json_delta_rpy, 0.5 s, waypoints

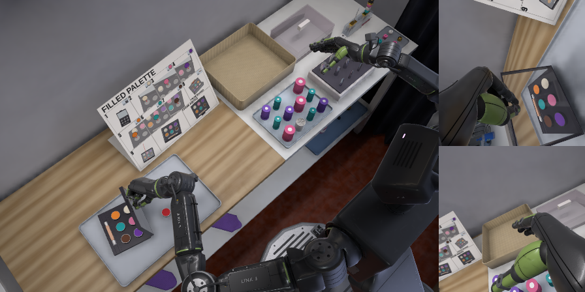R 504 -305 295, 41 75 -52, 86 -51 -7, 96, tips 15 -12 123, 21 106 124, 4 106 125, -13 107 122, -28 104 102. L 558 455 141, -3 64 -77, -100 -4 1, 0, tips 15 -41 124, 17 -52 126, 7 -44 68, -9 -41 61, -22 -41 55. Base. Camera 72 558 1378, 33 -32 -89, -67 -74 1

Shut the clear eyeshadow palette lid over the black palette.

{"right": {"position": {"x": 0.2, "y": -0.4, "z": -0.4}}, "left": {"position": {"x": 17.6, "y": 77.1, "z": -29.6}, "rotation": {"roll": 0.1, "pitch": -0.2, "yaw": 0.0}, "thumb": {"thumb_x": 0.7, "thumb_y": -3.4, "thumb_z": -1.5}, "index": {"index_x": 0.3, "index_y": 2.8, "index_z": -0.9}, "middle": {"middle_x": 0.0, "middle_y": 0.0, "middle_z": 0.6}, "ring": {"ring_x": -0.1, "ring_y": -0.2, "ring_z": 0.0}, "little": {"little_x": 0.2, "little_y": 0.0, "little_z": -0.1}}, "base": {"forward": 0.0, "left": 0.2, "turn_left": 0.0}}
